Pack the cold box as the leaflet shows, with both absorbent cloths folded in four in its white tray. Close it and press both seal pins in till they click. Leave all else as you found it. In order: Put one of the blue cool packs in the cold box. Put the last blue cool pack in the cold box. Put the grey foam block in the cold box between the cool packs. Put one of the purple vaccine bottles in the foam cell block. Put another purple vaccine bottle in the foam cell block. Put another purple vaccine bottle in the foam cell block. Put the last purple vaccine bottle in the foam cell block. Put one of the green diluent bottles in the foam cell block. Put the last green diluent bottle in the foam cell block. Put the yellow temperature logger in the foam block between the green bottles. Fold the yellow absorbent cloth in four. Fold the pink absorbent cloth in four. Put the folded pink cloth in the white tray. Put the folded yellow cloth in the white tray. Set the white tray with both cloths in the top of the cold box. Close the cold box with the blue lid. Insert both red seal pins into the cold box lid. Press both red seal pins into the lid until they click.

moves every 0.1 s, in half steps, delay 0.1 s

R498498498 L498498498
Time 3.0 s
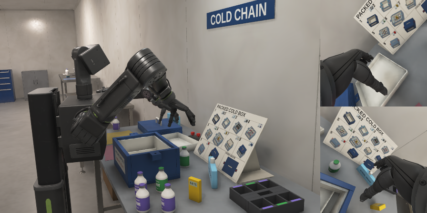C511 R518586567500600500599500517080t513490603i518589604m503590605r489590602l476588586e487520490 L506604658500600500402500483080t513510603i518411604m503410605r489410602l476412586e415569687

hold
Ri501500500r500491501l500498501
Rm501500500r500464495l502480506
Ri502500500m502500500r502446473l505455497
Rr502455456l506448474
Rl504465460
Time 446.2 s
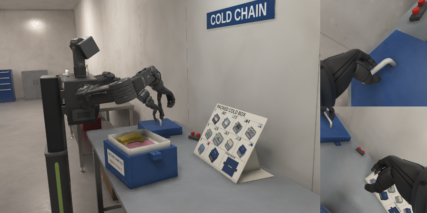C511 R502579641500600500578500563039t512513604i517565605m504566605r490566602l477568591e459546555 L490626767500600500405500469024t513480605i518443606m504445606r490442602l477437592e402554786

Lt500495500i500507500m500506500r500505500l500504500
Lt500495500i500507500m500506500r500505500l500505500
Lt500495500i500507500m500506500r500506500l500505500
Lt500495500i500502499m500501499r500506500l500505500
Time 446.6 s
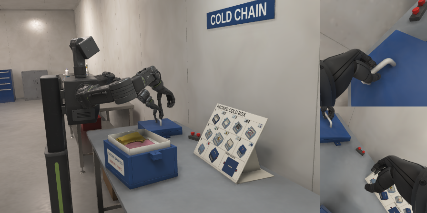C511 R502579641500600500578500563039t512513604i517565605m504566605r490566602l477568591e459546555 L490626767500600500405500469012t513475605i518451606m504451606r489448602l477442592e402554786

Lt500495500r500506500l500505500
Lt500492498i499507498m500504498r500507499l500508500
Lt502480492i499514495m500509497r501504498l500513500
Lt504469484i498521491m500512495r501507497
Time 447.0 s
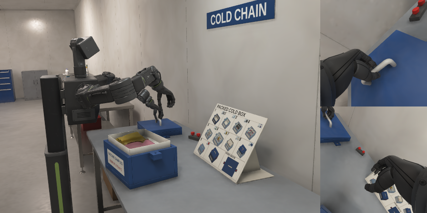C511 R502579641500600500578500563039t512513604i517565605m504566605r490566602l477568591e459546555 L490626767500600500405500469007t513473605i518453606m504453605r489453603l477450592e402554786

Lt505466481i498520490
Lt504466481i498519491r501505498
Lt503467482
Li497521490m501509496
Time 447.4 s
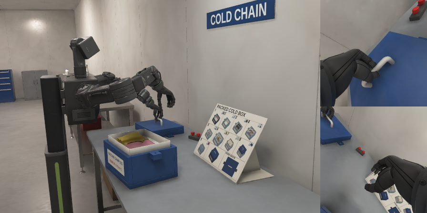C511 R502579642500600500578500563039t512513604i517565605m504566605r490566602l477568591e459546555 L490626767500600500405500469003t515470604i518454606m503456605r490456602l476459592e402554786

Li498523489
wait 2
Lt501469483r500502499
hold
L498494498
hold
Lt500469483l501501500
L498494498m503509494
hold
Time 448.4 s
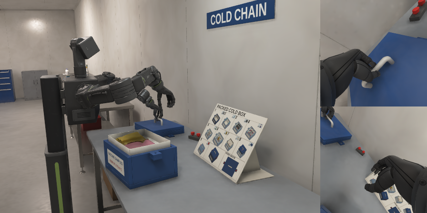C511 R502579642500600500578500563039t512513604i517565605m504566605r490566602l477568591e459546555 L490626767500600500405500469003t515471604i518454606m502456605r490456602l476459592e402554786

hold
Lt499469483m499508496
hold
L498492500
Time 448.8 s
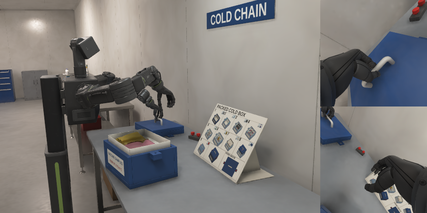C511 R502579642500600500578500563039t512513604i517565605m504566605r490566602l477568591e459546555 L491626767500600500405500469003t515471604i518455606m506456605r490456602l477459592e402554786

L498486500
L498478500
L496472497
L496466497
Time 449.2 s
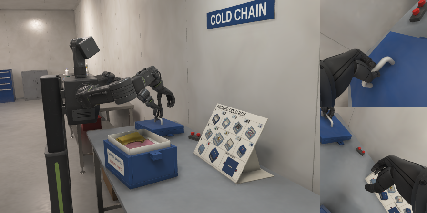C511 R502579642500600500578500563039t512513604i517565605m504566605r490566602l477568591e459546555 L491624767500600500405500469003t514471604i518455606m505456605r490455602l476459592e402554786

L498462498e500480498
L498462498i498521489l502502499
L498464498
L496470499
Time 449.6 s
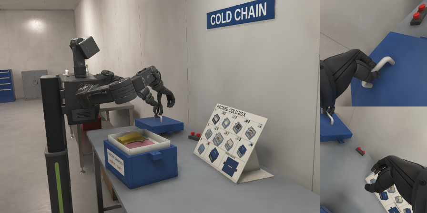C511 R502579642500600500578500563039t512513604i517565605m504566605r490566602l477568591e459546555 L491619767500600500405500469003t514471604i518455606m505456605r490455602l476459592e401551786

L496476499
L498484500
hold
hold
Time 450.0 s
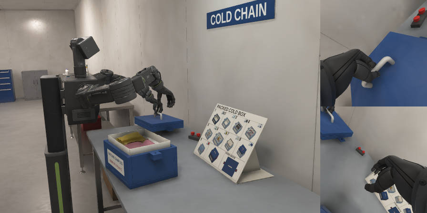C511 R502579642500600500578500563039t512513604i517565605m504566605r490566602l477568591e459546555 L490616767500600500405500469003t514471604i518455606m505456605r490455602l477459592e400550786

hold
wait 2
L496498497t498469484m499509495
hold
hold
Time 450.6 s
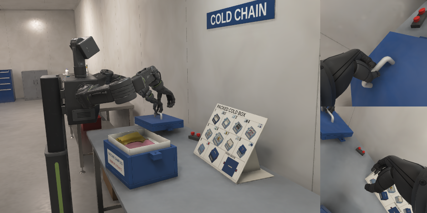C511 R502579642500600500578500563039t512513604i517565605m504566605r490566602l477568591e459546555 L491616767500600500405500469003t514471604i518455606m505456605r490455602l477459592e400550786

L498496500
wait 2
R498496500 L498492498
R498488500e502488502 L498484498e504486499
R498474498e502474502 L498470498e504472499
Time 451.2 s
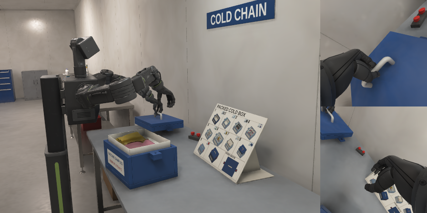C511 R502579642500600500578500563039t512513604i517565605m504566605r490566602l477568591e459546555 L490616767500600500405500469003t513471604i518455606m504456605r490455602l476459592e400550786

R496460497e502460500 L496456499e504458499
R496446497e502448500 L496444499e504448499
R496434499e504440503 L496432499e502440498
R496430499e504438503 L498426498e502438498
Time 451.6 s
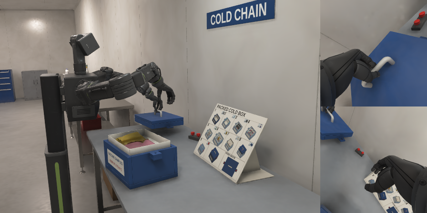C511 R502574641500600500578500563039t512513604i517565605m504566605r490566602l477568591e459540555 L490610767500600500405500469003t513471604i518455606m504456605r490455602l476459592e400544786

R498430500e504438503 L498428498e502438498
R498436498e502440502 L498434498r500501500l503502499e504440499
R498442498e502442502 L498438500e504442499
R498444498e502444502 L498440500e504444499
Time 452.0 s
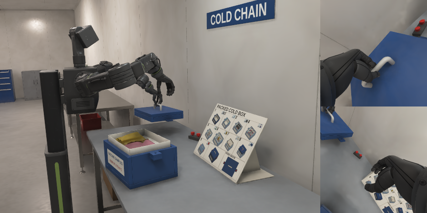C511 R502562642500600500578500563039t512513604i517565605m504566605r490566602l477568591e459530556 L491599767500600500405500469003t513471604i518455606m504456605r490455602l477459592e400534786

R496444497e502446502 L496440499i498520490r500503499e504444499
R496444497e502446502 L496442499e504444499
R496446499e502446502 L496442497e504446499
R498448500e502448502 L498444498e504448499
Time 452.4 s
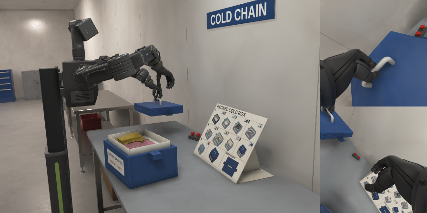C511 R502553642500600500578500563039t512513604i517565605m504566605r490566602l477568591e459521555 L490590767500600500405500469003t513471604i518455606m504456605r489455602l477458592e400524786

R498452500e504452503 L498450498e504454499
R498450498e502452502 L498448500e504452499
R496452497e502454500 L496450499e504454499
R496452497e502450500 L496448499e504450499
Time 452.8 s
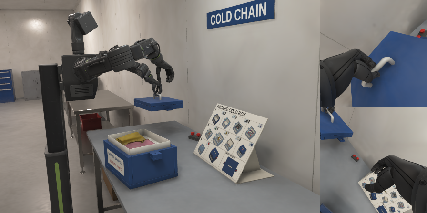C511 R502545642500600500578500563039t512513604i517565605m504566605r490566602l477568591e459512556 L491581767500600500405500469003t513471604i518455606m504456605r489455602l477458592e400516786

R496456499e502450500 L496454497e506448499
R496468499e502458500 L498462498t498469484m500509494r501503499l501502499e509458498
R496482497
R498492498
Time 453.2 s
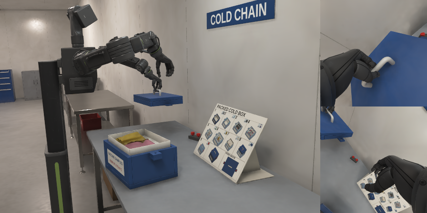C511 R502538642500600500578500563039t512513604i517565605m504566605r490566602l477568591e459504555 L490574767500600500405500469003t513471604i518455606m503456605r489455602l477458592e400508786

hold
hold
hold
hold
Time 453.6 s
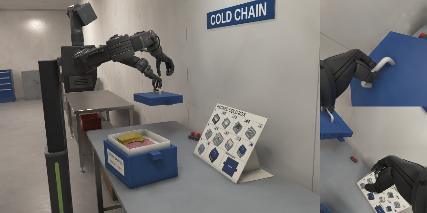C511 R502537642500600500578500563039t512513604i517565605m504566605r490566602l477568591e459503555 L491573767500600500405500469003t512471604i518455606m502456605r490455602l476458592e400507786

B499498500
B497494501
B494487502
R495498493 B491479502
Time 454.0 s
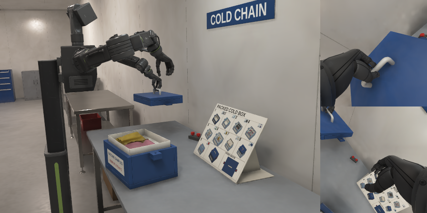C511 R502537641500600500578500563039t512513604i517565605m504566605r490566602l477568591e459503554 L490574766500600500405500469003t512471604i518455606m502456605r490455602l476458592e400507785

B488472502
L496492489502500500500 B485465503
Lm503510494l503503499 B482459504
B480454505
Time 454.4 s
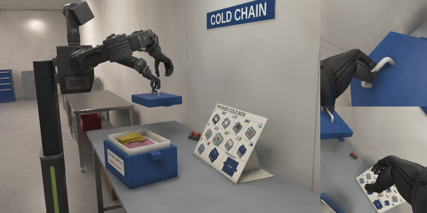C511 R500537627500600500577500564039t512513604i517565605m504566605r490566602l477568591e458503542 L488573753500600500405500468003t512471604i518455606m502456605r490455602l476458592e398507773

B478449506
Lm497507496 B476444506
L499494496 B474441506
B473438506
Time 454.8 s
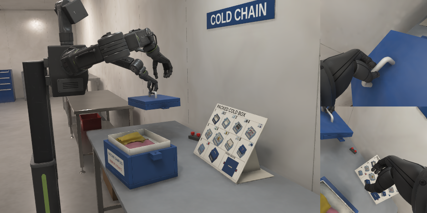C511 R498537605500600500576500565039t512513604i517565605m504566605r490566602l477568591e458503520 L484574730500600500406500466003t512471604i518455606m505456605r490455602l476459592e393507750

Li498519491m500509495 B472435507
B472434507
B472434507
L498496498 B471434507
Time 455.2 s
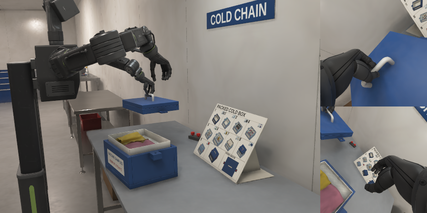C511 R497537577500600500575500566039t512513604i517565605m504566605r490566602l477568591e458503492 L479573702500600500407500464003t512471604i518455606m502456605r490455602l476459592e389507720

B471434507
B473436506
B474439506
B475443506
